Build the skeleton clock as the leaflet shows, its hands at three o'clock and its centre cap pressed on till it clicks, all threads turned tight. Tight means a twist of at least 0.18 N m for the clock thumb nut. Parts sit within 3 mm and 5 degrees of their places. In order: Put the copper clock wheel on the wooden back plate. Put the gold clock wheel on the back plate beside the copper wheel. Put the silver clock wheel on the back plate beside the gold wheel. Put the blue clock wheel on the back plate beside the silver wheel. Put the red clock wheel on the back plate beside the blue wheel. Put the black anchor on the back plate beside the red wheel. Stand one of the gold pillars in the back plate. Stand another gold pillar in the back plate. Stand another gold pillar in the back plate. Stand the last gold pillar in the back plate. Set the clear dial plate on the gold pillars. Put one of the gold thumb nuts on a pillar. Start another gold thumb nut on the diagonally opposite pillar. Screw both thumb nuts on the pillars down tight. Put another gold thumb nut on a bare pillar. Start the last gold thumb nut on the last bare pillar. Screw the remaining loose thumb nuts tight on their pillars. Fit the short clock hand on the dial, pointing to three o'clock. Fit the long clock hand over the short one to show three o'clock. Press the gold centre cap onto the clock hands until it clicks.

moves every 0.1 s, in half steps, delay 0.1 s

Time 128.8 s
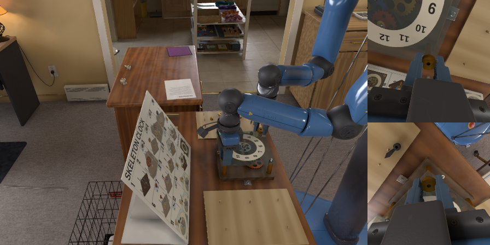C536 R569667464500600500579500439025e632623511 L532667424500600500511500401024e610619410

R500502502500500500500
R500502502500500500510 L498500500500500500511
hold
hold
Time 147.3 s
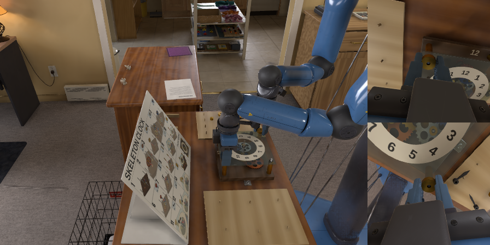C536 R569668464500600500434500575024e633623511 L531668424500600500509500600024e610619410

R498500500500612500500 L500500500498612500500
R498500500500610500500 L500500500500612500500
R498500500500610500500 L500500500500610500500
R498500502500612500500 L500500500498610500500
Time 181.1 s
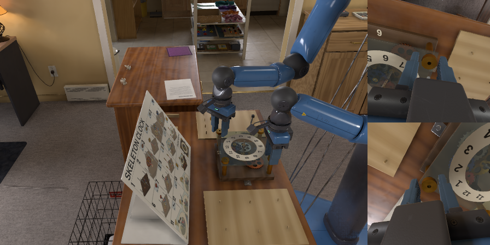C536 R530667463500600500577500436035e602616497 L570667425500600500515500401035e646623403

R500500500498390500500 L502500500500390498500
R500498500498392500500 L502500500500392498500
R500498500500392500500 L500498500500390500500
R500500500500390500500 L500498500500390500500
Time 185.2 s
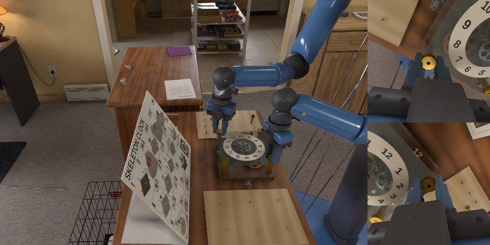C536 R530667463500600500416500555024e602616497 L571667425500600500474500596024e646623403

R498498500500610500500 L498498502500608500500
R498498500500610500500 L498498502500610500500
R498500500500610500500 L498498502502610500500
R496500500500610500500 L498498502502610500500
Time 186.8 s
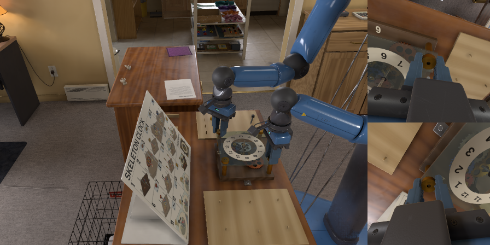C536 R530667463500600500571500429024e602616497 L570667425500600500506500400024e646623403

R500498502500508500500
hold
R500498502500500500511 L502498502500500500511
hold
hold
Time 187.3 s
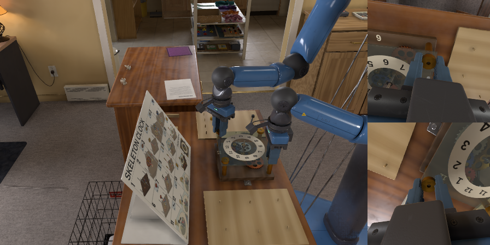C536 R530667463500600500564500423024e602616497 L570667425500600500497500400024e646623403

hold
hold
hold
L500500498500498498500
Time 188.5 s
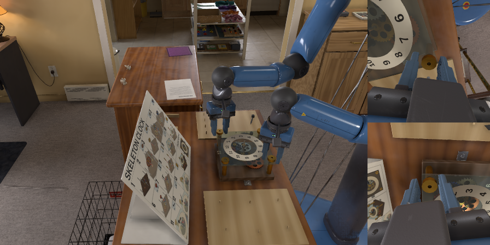C536 R530667463500600500594500535035e602616497 L570667425500600500593500463035e646623403

R502500500500392500500 L502500500500392500500
R500498500500392500500 L502500500500390500500
R500498500500390500500 L500500500500390500500
R500500500500390500500 L500500500500392498500
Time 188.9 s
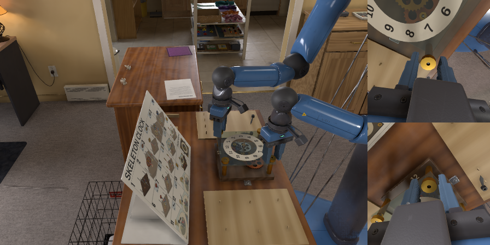C536 R530667463500600500536500593035e602616497 L570667425500600500589500546035e646623403

R500500500500390498500 L500498500500390498500
R500500500500392498500 L500498500500390500500
R500498500500390500500 L500500500500390500500
R500498500500390500500 L500500500500390500500
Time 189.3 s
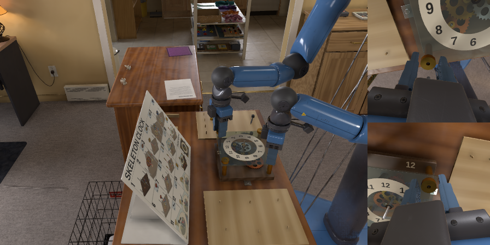C536 R530667463501600500454500589035e602616497 L570667425500600500525500597035e646623403

R502500500500390500500 L500500500500392500500
R500500500500390500500 L500500500500392500500
R500500500500392500500 L502500500500390500500
R500500500498392500500 L500498500500390500500
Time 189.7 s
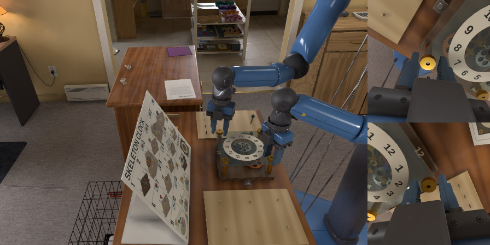C536 R530667463500600500403500525035e602616497 L570667425500600500444500583035e646623403

R500500500498390500500 L500498500500390500500
R500498500500390500500 L500500500500390500500
R500498500500390500500 L502500500500390500500
R500500500500390500500 L500500500500392500500
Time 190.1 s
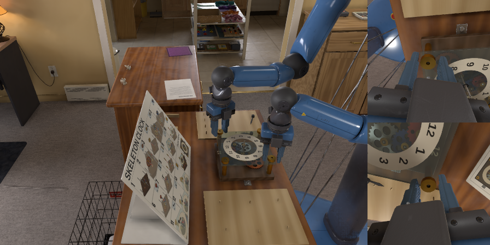C536 R530667463501600500417500444035e602616497 L570667425500600500401500513035e646623403

R500500500500390502500 L500500500500390500500
R502498500500392502465 L500498500500390500465
R502500500500420500500 L500498500500420500500
R500500500500466500500 L500500500500466500500
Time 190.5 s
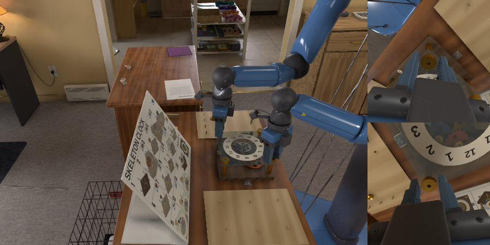C536 R530667463500600500484500401035e602616497 L570667425500600500422500437035e646623403

hold
R500498500500500500500
hold
hold
R500498500500530500500 L500500500500530500500
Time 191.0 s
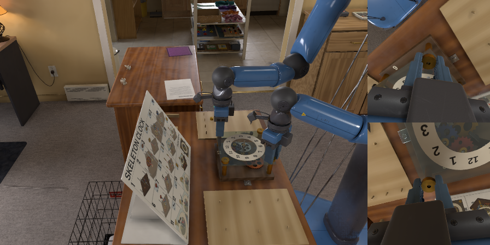C536 R530667463500600500492500400024e602616497 L570667425500600500428500431024e646623403

R500498500500576500500 L500500500500576500500
R500498500500602500500 L500500500500602500500
R500498500500608500500 L500500500500608500500
R500498500500608500500 L500500500500608500500
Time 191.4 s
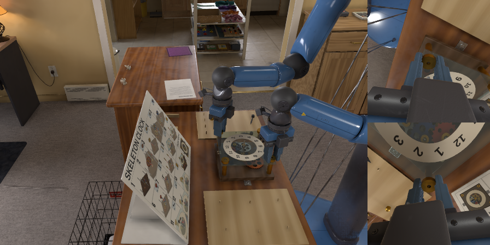C536 R530667463500600500438500422024e602616497 L570667425500600500401500483024e646623403

R500498500500608500500 L500500500500608500500
R500498500500610500500 L500500500500610500500
R500498500500610500500 L500500500500610500500
R500498500500610500500 L498500500500610500500
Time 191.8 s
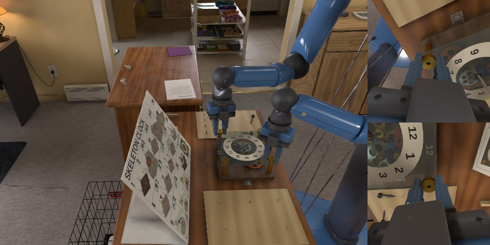C536 R530667463500600500400500494024e602616497 L570667425500600500422500562024e646623403

R500498500500610500500 L498500500500610500500
R500498500500610500500 L498500500500610500500
R498498500500610500500 L498500500500610500500
R498498500500608500500 L498500500500610500500
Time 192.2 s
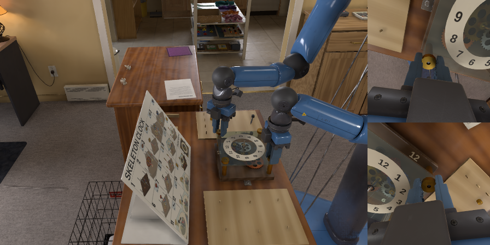C536 R530668463500600500430500571024e602616497 L571667425500600500495500600024e646623403

R498498500500610500500 L498500502500610500500
R498498500500610500500 L498500502500608500500
R498498500500610500500 L498500502500610500500
R498498500500610500500 L498500502500610500500
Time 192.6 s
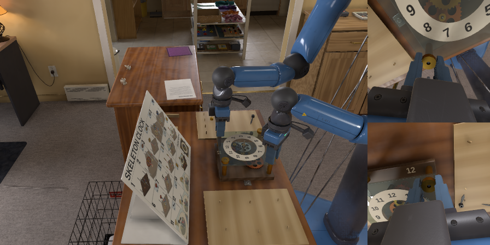C536 R530668463500600500507500600024e602616497 L571667425500600500571500570024e646623403

R498498500500608500500 L500500502500610500500
R498498500500608500500 L500500502500610500500
R498498500500610500500 L500500502500610500500
R498498502500610500500 L500500502500610500500
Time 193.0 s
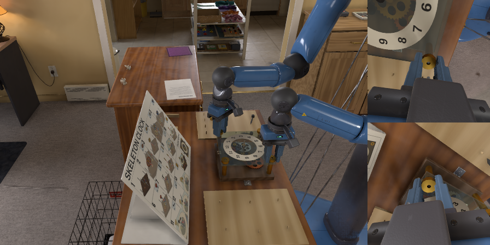C536 R530668463500600500579500561024e602616497 L570667425500600500600500493024e646623403

R498498502500610500500 L500500502500610500500
R498498502500610500500 L500500502500610500500
R500498502500610500500 L500500502500608500500
R500498502500610500500 L500500502500608500500
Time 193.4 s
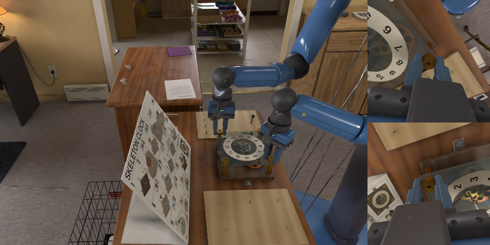C536 R530668463500600500598500482024e602616497 L570667425500600500561500421024e646623403

R500498502500608500500 L502500502500610500500
R500498500500580500500 L502500502500580500500
R500498500500536500500 L502500500500536500500
hold
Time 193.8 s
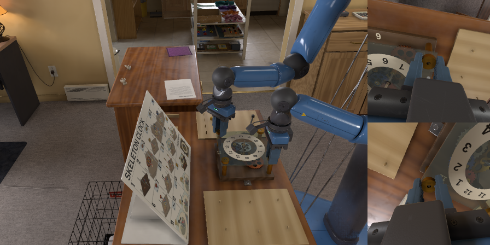C536 R530668463500600500565500424024e602616497 L570667425500600500498500400024e646623403

hold
R500498502500500500511 L502500500500498500511
hold
L502500502500500500500
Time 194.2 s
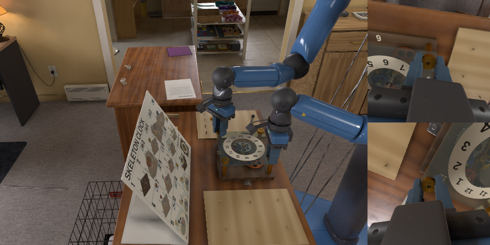C536 R530668463500600500565500424024e602616497 L570667425500600500497500400024e646623403

hold
R500500500
hold
R502500500500490500500 L498498498500488500500
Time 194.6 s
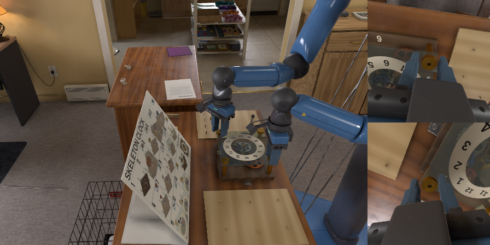C536 R530668463500600500565500424035e602616497 L570668425500600500497500400035e646623403

R502500500500456500500 L498500498500448500500
R500500500500422500500 L500500500500410500500
R500500500500408500500 L502500500500394500500
R500500500500406500500 L500498500500390500500
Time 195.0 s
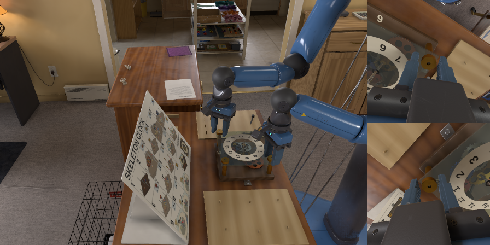C536 R530668463500600500590500456035e602616497 L570668425500600500543500410035e646623403

R500500500500406500500 L500498500500390500500
R500498500500406500500 L500500500500390500500
R500498500500406500500 L500500500500390500500
R500500500500406500500 L500500500500392500500
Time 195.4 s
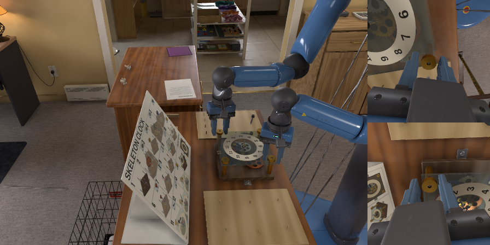C536 R530667463500600500596500527035e602616497 L570668425500600500596500473035e646623403

R502500500500408498500 L500500500500392500500
R502500500500408498500 L502500500500390500500
R500500500500406500500 L502498500500390500500
R500500500500406500500 L500498500500392500500
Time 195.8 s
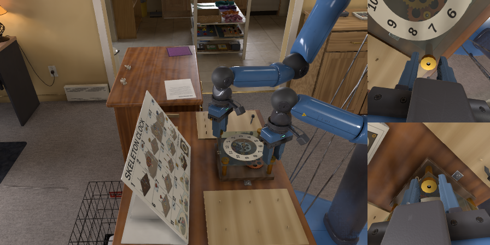C536 R530668463500600500554500584035e602616497 L570668425500600500584500554035e646623403

R500498500500406500500 L500500500500390500500
R500498500500406500500 L500500500500390500500
R500500500500406500500 L500500500500390500500
R500500500500406500500 L500500500502392500500
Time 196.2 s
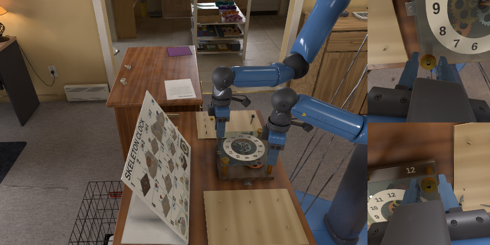C536 R530668463500600500485500599035e602616497 L570668425500600500515500599035e646623403

R500500500500408500500 L500500500502392500500
R500500500500406500500 L500498500500390500500
R502500500500406500500 L500498500500390500500
R502498500500406500500 L500500500500390500500
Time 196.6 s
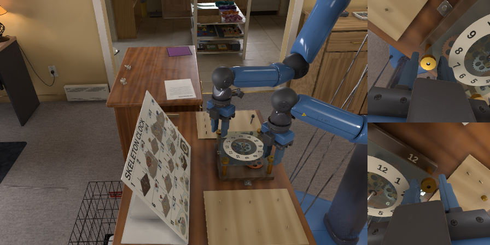C536 R530668463500600500423500564035e602616497 L570667425500600500436500577035e646623403

R500498500500406500500 L502500500500390500500
R500500500500406500500 L502500502500390500500
R500500500500408500500 L500500500500390500500
R500500500500408500500 L500498500500392500500
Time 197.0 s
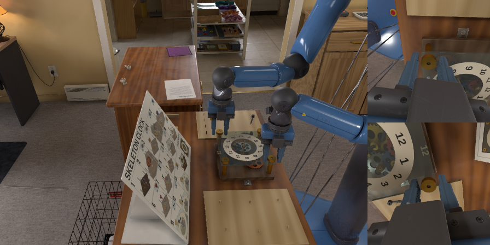C536 R530668463500600500400500497035e602616497 L570668425500600500400500503035e646623403

R500500500500406500500 L500498500500392500500
R500498500500414500465 L500500500500402500465
R500498500500450500500 L500500500500440500500
hold
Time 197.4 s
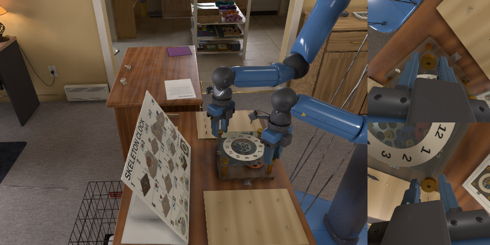C536 R530667463500600500422500437035e602616497 L570668425500600500425500434035e646623403

R500500500500498500500
R500500500
hold
R500500500500510500500 L500500500500512500500
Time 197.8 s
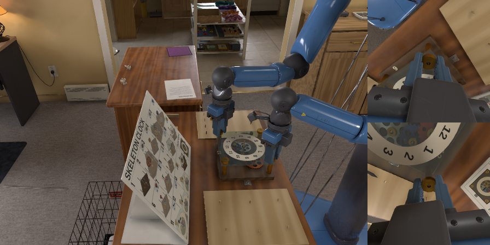C536 R530667463500600500424500435024e602616497 L570667425500600500427500431024e646623403

R500500500500544500500 L500500500500552500500
R500500500500578500500 L500500500500590500500
R500500500500592500500 L500500500500606500500
R500500500500594500500 L500500500500610500500
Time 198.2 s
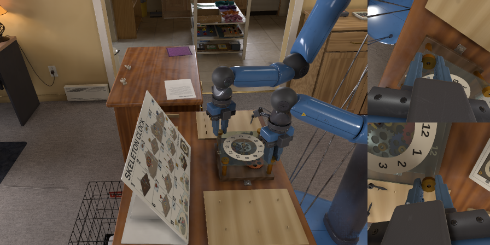C536 R530667463500600500404500471024e602616497 L570668425500600500404500473024e646623403

R500500500500594500500 L500500500500610500500
R500500500500594500500 L500500500500610500500
R500500500500594500500 L500500500500608500500
R498500500500594500500 L500500500500608500500
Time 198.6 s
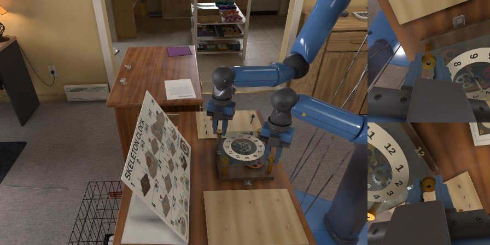C536 R530668463500600500409500542024e602616497 L570668425500600500416500554024e646623403

R498500500500594500500 L500500500500610500500
R498500500500594500500 L500500500500610500500
R498500500500594500500 L500500500500610500500
R498500500500594500500 L500500500500610500500
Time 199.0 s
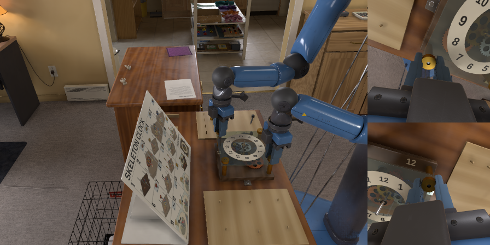C536 R530668463500600500460500592024e602616497 L570668425500600500484500599024e646623403

R498500500500594500500 L500500500500610500500
R498500500500594500500 L500500500500610500500
R498500502500594500500 L500500502500610500500
R498500502500594500500 L500500502500610500500
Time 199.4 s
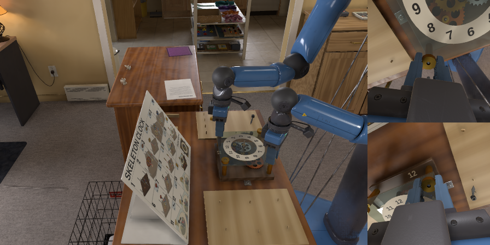C536 R530668463500600500531500595024e602616497 L570668425500600500564500577024e646623403

R498500502500594500500 L500500502500610500500
R498500502500592500500 L500500502500608500500
R498500502500594500500 L500500502500608500500
R498500502500594498500 L500500502500610500500
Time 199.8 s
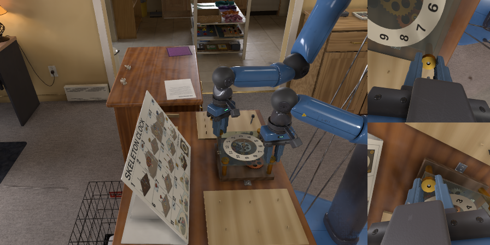C536 R530668463500600500586500551024e602616497 L570668425500600500600500504024e646623403

R498500502500594498500 L500500502500610500500
R500500502502594500500 L500500502500610500500
R500500502502594500500 L500500502500610500500
R500500502500594500500 L500500502500610500500
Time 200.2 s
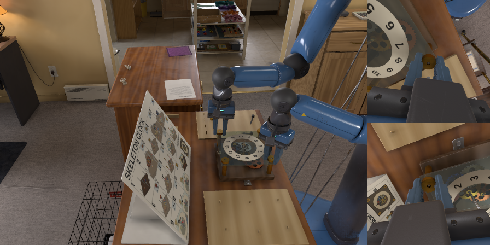C536 R530668463500600500598500481024e602616497 L570668425500600500569500428024e646623403

R500500502500594500500 L500500502500610500500
R500500502500584500500 L500500500500598500500
R500500502500550500500 L502500500500558500500
hold
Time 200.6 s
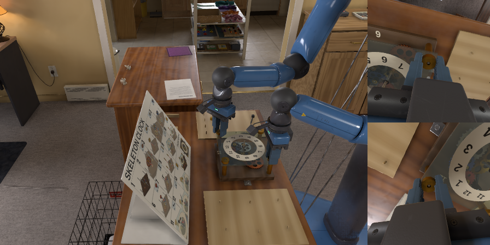C536 R530668463500600500567500426024e602616497 L570668425500600500501500400024e646623403

L502500500500502500500
hold
R500500502500500500511 L500500500500500500511
hold
hold
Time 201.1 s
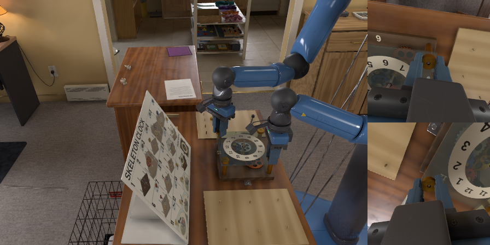C536 R530668463500600500564500423024e602616497 L570668425500600500497500400024e646623403

hold
hold
hold
R500500500500488500500 L502498500500490500500
R500500500500448500500 L502500500500448500500
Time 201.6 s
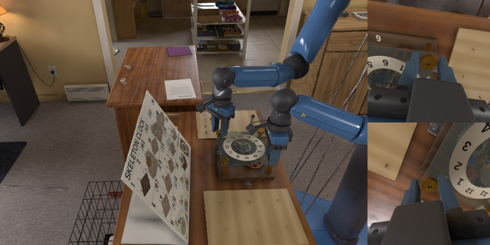C536 R530668463500600500565500424035e602616497 L570668425500600500497500400035e646623403

R500498500500408500500 L500500500500408500500
R500498500500392500500 L500500500500392500500
R500500498500388500500 L500498502500388500500
R500500500500388500500 L500500500500388500500
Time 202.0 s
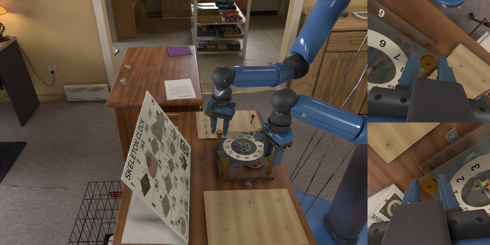C536 R530668463500600500596500473035e602616497 L570668425500600500553500416035e646623403

R500500500500390500500 L500500500500390500500
R502500500500390500500 L500500500500390500500
R502500500500390500500 L500498500500390500500
R500500500500390500500 L500498500500390500500
